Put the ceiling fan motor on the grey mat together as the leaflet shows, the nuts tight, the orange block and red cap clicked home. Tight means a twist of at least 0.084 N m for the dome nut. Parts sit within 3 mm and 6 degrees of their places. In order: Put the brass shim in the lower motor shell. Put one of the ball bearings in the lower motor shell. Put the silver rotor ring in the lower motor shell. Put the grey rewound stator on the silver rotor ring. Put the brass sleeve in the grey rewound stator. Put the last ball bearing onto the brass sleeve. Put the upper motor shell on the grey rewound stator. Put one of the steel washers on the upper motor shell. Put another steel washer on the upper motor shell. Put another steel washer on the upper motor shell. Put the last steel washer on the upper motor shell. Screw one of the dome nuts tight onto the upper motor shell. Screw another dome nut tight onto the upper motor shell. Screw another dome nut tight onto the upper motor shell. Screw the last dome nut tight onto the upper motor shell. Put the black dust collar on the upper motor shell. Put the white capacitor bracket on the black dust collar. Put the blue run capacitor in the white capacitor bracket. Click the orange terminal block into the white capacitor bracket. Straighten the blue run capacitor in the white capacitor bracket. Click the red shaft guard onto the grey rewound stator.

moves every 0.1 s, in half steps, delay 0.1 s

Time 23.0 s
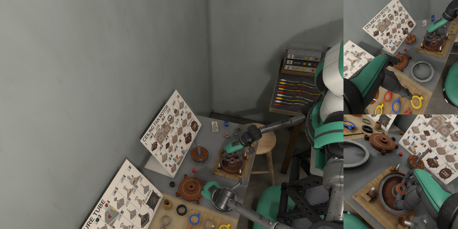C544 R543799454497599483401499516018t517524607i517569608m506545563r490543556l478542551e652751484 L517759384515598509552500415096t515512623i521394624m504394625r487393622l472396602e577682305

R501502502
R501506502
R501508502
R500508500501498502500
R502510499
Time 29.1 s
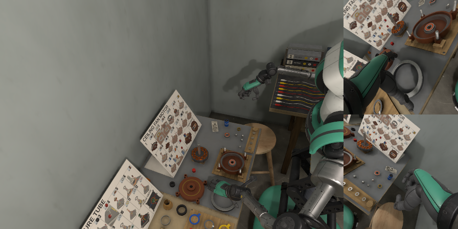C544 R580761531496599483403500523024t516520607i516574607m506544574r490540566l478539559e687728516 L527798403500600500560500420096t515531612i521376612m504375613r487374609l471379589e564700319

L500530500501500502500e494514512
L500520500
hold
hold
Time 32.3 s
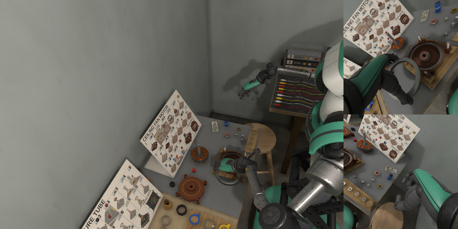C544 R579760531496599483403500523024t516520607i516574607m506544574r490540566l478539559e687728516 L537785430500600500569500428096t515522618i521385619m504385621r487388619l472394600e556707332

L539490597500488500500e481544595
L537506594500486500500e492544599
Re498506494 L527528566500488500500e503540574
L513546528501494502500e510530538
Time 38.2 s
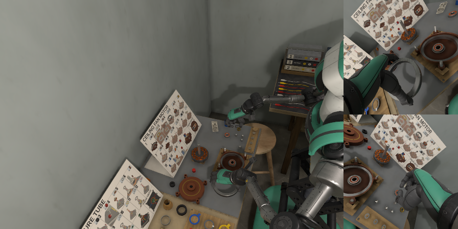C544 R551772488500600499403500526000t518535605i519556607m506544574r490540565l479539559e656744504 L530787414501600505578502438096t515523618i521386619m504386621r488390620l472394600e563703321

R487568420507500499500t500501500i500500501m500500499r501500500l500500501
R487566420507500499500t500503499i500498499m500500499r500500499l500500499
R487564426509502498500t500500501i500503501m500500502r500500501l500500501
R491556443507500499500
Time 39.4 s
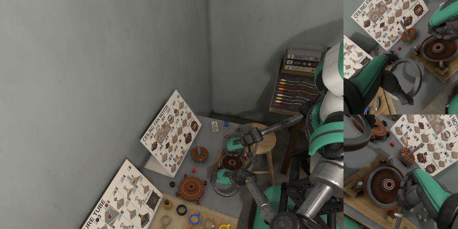C544 R546798463502600508404500528000t518537606i519558608m506544575r490540566l479539560e649751486 L530787414501600505578502438096t515523618i521386619m504386621r488390620l472394600e563702321

hold
R500512497
R498524494
R499526493
R499520496
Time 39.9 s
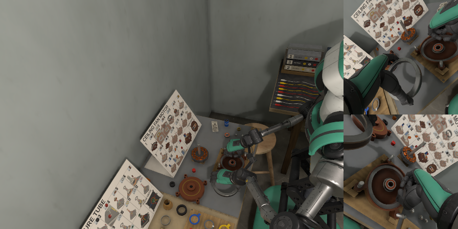C544 R546801462503600508404500528000t518537606i519558608m506544575r490540566l479539560e648751485 L530787414501600505578502438096t515523618i521386619m504386621r488390620l472394600e563702321

R501512494e495496504
R499504496e492496512
R499500496
hold
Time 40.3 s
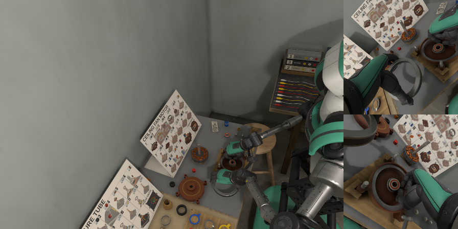C544 R546803461502600509404500528000t518537606i519558608m506544575r490540566l479539560e647750485 L530787414501600505578502438096t515523618i521386619m504386621r488390620l472394600e563702321

R499498496
R501498494
R499500496
R502498499
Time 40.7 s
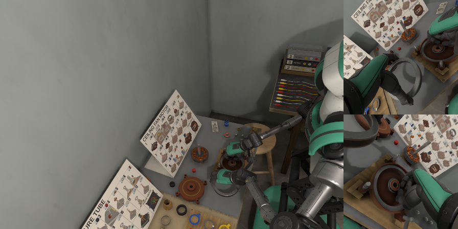C544 R546804460502600509404500528000t518537606i519558608m506544575r490540566l479539560e647750485 L530787414501600505578502438096t516523618i521386619m504386621r488390620l472394600e563702321

R503494503
R502488509t500499501i499499501
R503478513 Lt496485504i499515505
R503470513
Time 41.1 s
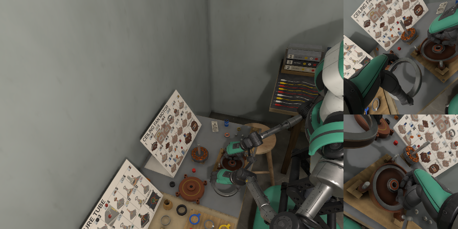C544 R546803461502600508404500528000t518536606i519558608m506544575r490540566l479539560e647750486 L530787414501600505578502438096t516523618i521386619m504386621r488390620l472394600e563702321

R502476509
R501488504t500501499i500500499
hold
R500498500
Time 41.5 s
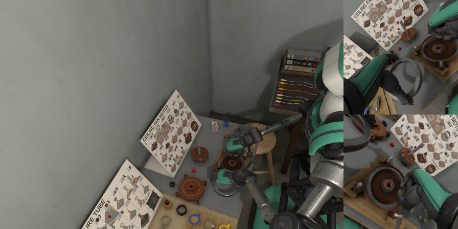C544 R546798463502600508404500528000t518536607i518557608m506544575r490540566l479539560e648750487 L530787414501600505578502438096t515523618i521386619m504386621r488389620l472394600e563702321

hold
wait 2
R503474503t500493501i499506500
R507448512t499488501i498511500
R518434535498498501500i499510500
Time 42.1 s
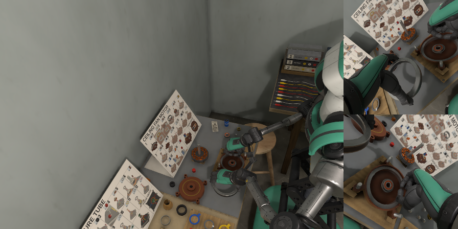C544 R546796463502600508404500528001t518535606i518559608m506544575r490540566l479539560e648750488 L530787414501600505578502438096t515523618i521386619m504386621r488389620l472394600e563702321

R529432559494498502500t499494500
R536430574491498502500
R537430578488498502500e541476564
R537430578491500502500e541470564
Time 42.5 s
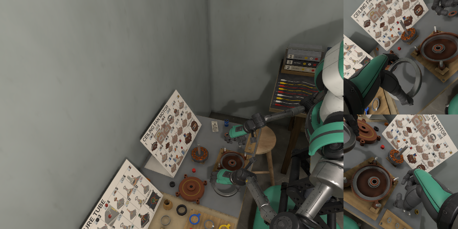C544 R552782473501600505404499526017t517525607i517569608m506544575r490540566l479539560e654748496 L530787414501600505578502438096t515523618i521386619m504386621r488389620l472394600e563702321

R538432580491500502500
R540438581491498502500
R542448587490498500500
R544460593490498500500
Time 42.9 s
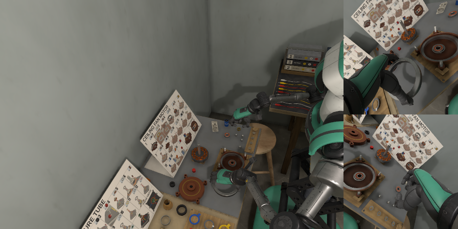C544 R561766492498600497403499525017t517524607i517569608m506544575r490540566l479539560e667738513 L530787414501600505578502438096t515523618i521386619m504386621r488389620l472394600e563702321

R546470596490498503500
R548482598490500503500
R548490598491500502500e563456518
R545496595493500501500
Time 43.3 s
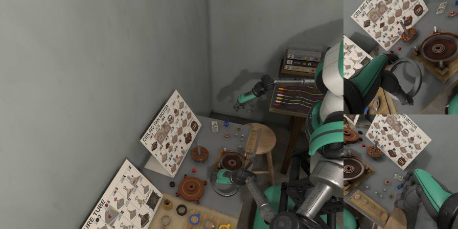C544 R571760513497599489403499524017t517524607i517569608m506544575r490540566l479539560e681727520 L530787414501600505578502438096t515523618i521386619m504386621r488389620l472394600e563702321

R542500587493498501500
R533500566494498502500
R522500544 L501496504
R512500521 L510490525m501512503r502506502
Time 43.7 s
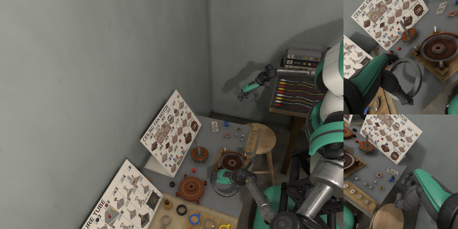C544 R578760528496599484403499523017t517524607i517569608m506544575r490540566l479539560e688723520 L530787414501600505578502438096t515523618i521386619m504386621r488389620l472394600e563702321

L520484551
L530482579499500498500
L536484596e465536572
L540488604498500501500e465538584
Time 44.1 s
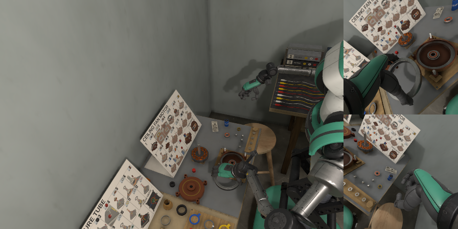C544 R579760531496599484403499523017t517524607i517569608m506544575r490540566l479539560e689723520 L533785424502600505578501438096t515523618i521386619m504386622r488389620l472394600e560707327

L540492604e473540591
R500498500 L539496602e483540593
L535504592500500500500e490536590
L524528558e500530561
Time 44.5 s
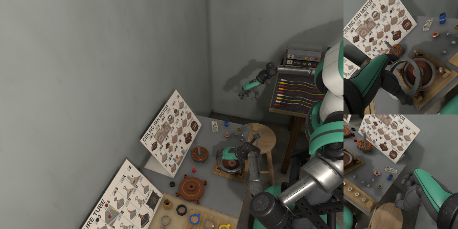C544 R579760531496599484403499523017t517524607i517569608m506544575r490540566l479539560e688723520 L541784446502600504578501438096t515523618i521386619m504386622r488389620l472394600e554715346

L510544522500502500500
L504536502
L502516496500500500500
L500502497
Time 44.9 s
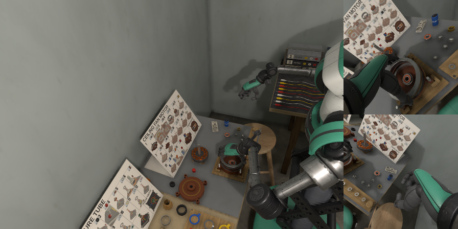C544 R579760531496599484403499523017t517524607i517569608m506544575r490540566l479539560e688723520 L545791454502600503578500437096t515523618i522386619m504386622r488389620l472394600e554721355

hold
hold
hold
hold
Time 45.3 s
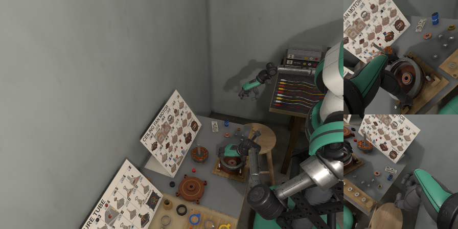C544 R579760531496599484403499523017t517524607i517569608m506544575r490540566l479539560e688723520 L545792454502600503578500438096t515523618i522386619m504386622r488389620l472394600e555721355

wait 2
L500498500
L500500500501500502500
L500502500t498485504r501507502
L500504500500500503500
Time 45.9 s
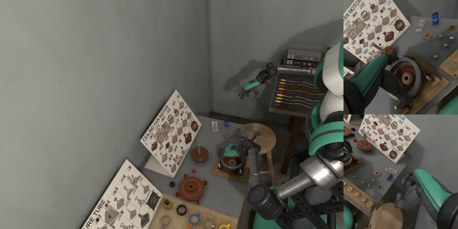C544 R579760531496599484403499523017t517524607i517569608m506544575r490540566l479539560e688723520 L545792454502600503578501438096t515523618i522386619m504386622r488389620l472394600e555721355

L500504500
L502506499
L502508499
L501508502
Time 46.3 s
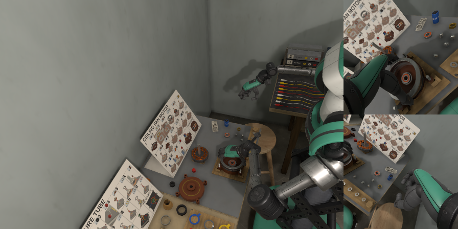C544 R579760531496599484403499523017t517524607i517569608m506544575r490540566l479539560e688723520 L544794454500600503578502438096t516523618i522386619m504386622r488390620l472394600e555722355

L501506502
L500506500
L499508498
L502508499
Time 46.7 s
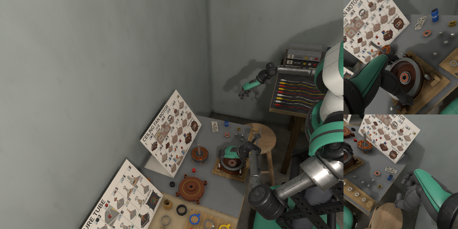C544 R579760531496599484403499523017t517524607i517569608m506544575r490540566l479539560e688723520 L544797454500600503578502438096t516523618i521386619m504386622r488390620l472394600e556723356

L502506499
L500496500
hold
hold
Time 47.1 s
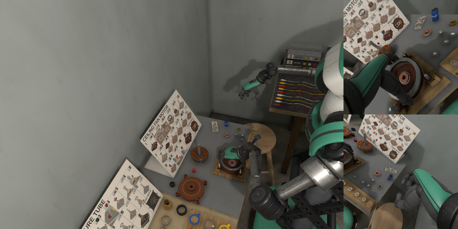C544 R579760531496599484403499523017t517524607i517569608m506544575r490540566l479539560e688723520 L544797454500600504578503438096t516523618i521386619m504386622r488390620l472394600e556723356

hold
Lt496485504i499516505
hold
L502500499t502491504i499510504m500508502r501504501
L502498499t499498501i500502501m500502501r500501500
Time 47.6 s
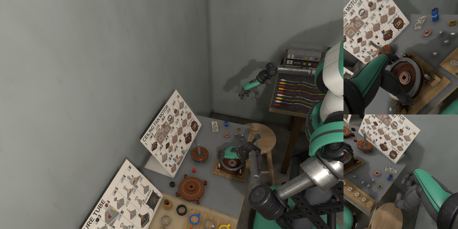C544 R579760531496599484403499523017t517524607i517569608m506544575r490540566l479539560e688723520 L544797454500600504578502438096t516523618i522386619m504386622r488390620l472394600e556723356

Lt500500499i500499500m500499500r500499500l500499500
Lt499501499i500498499m500498499r500498499l500498499
Li500498498m500498498r500498499l500498498
Lt499502498i500497497m500498497r500497498l500497498
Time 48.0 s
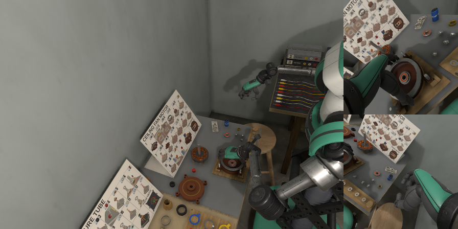C544 R579760531496599484403499523017t517524607i517569608m506544575r490540566l479539560e688723520 L544797454500600504578502438096t517524617i522385619m504384622r488388620l472393600e556723356

L500494500t497505496i500493495m500492494r500491494l500491493
L500476500t497504497i499495497m500493495r500492494l500490492
L494460499502500499500t500502499i499497498m500496497r500492494
L483454498509502498500t501500500r500496497
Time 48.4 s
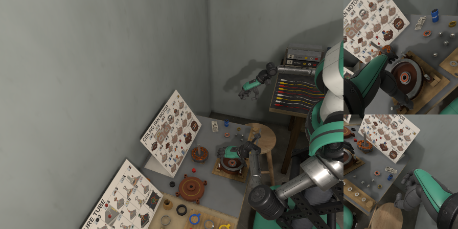C544 R579760531496599484403499523017t517524607i517569608m506544575r490540566l479539560e688723520 L544795454500600503578502438096t514529613i522379615m504378616r488381614l472384594e556723355

L468458498516502495500l500499499
L456468497524502491500
L448474496528502490500
L449480494528502490500
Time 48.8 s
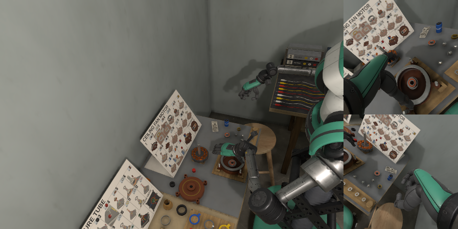C544 R579760531496599484403499523017t517524607i517569608m506544575r490540566l479539560e688723520 L539786454504599514577506437096t515529613i521378614m504377615r488377612l471381591e555718349

L456482497525502493500e499482473
L470486498517502496500
L480490498510502497500
hold
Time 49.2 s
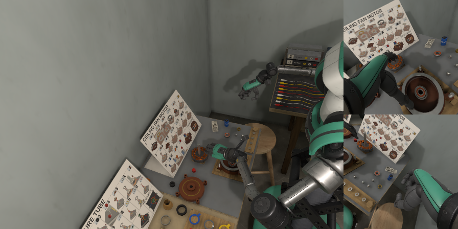C544 R579760531496599484403499523017t517524607i517569608m506544575r490540566l479539560e688723520 L530782454509595531577513437096t515529613i521378614m504377615r488377611l471381591e555715343

L497500500
hold
hold
hold
Lt500497502i499503502m500512503r500504501
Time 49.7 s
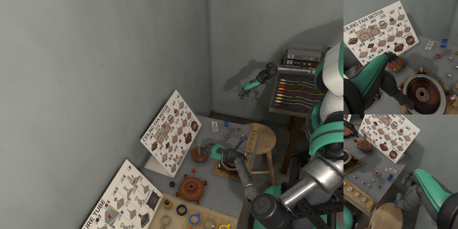C544 R579760531496599484403499523017t517524607i517569608m506544575r490540566l479539560e688723520 L529782454510594533577514437096t515529613i521378614m504377615r488377611l471381591e554714343

Lt501493505i497508506m500543500r499526506l501512509
Lt501488508i495513508m501569478r501569490l503547515
Lt501487507i496513507m502560463r502574462l507573493
Lt502490504m503532463r502548453l506561462
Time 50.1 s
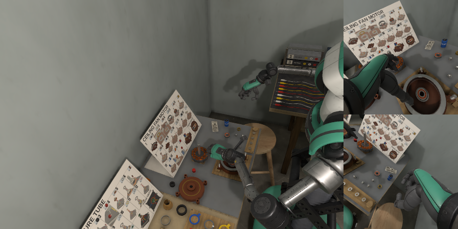C544 R579760531496599484403499523017t517524607i517569608m506544575r490540566l479539560e688723520 L529782454510594533577514437092t516520620i517388621m503438605r488431611l473415606e554714343

Lt499494502i499504502m502510479r501515467l507529457
Lt499498501m500503491r501502490l502505475
Lr501500498l500500492
Lr500500498
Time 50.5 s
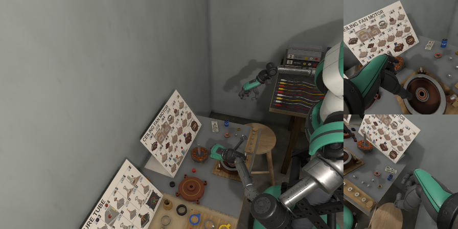C544 R579760531496599484403499523017t517524607i517569608m506544575r490540566l479539560e688723520 L529782454510594533577514437072t515513623i515394624m506456575r490460570l479461562e554714343

L493500495503500500500t500491501i500504501r500500496l500500498
L469500484504500499500t500488502i500509502r500500497
L444502475507500497500t500488501i500512501
L423506477512502496500t500492500i500511501
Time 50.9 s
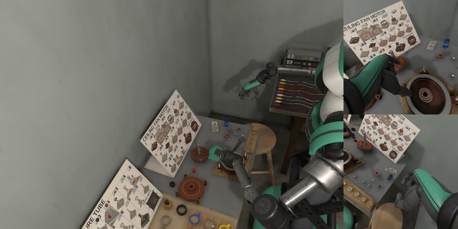C544 R579760531496599484403499523017t517524607i517569608m506544575r490540566l479539560e688723520 L524782452511593535577515437059t515503625i515401625m506457575r490460566l479461559e554714342

L412512489515502496500t500493501i500507501m500500499r500500499
L413520519515502496500t499500500i500501500r500499500
L425526544513500497500t500498500i500501500r500499500
L450530550510500500500t500488500i500510500m500500498r500500498l500500499
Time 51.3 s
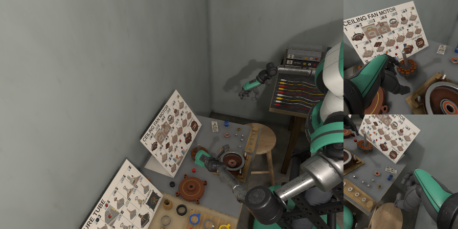C544 R579760531496599485403499523017t517524607i517569608m506544575r490540566l479539560e688723520 L507785453515588544576518438049t515497625i515410626m506457574r490460566l479461559e550708347

L477530539507500499500t500500499i499501499m500500501r500501500l500500501
L495522522t500499500i500502500m500500501l500500501
L501510507t500505499i500496499r500500501
hold
